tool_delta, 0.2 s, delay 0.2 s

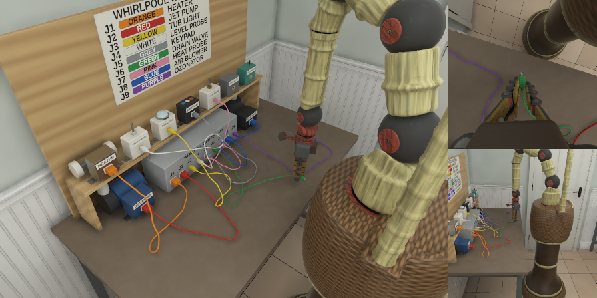R 278 868 886, 0 100 0, -33 0 -94, 12. Base. Camera 1777, 0 64 77, 100 1 0

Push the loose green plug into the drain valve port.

R492459484500501476488 B500500500
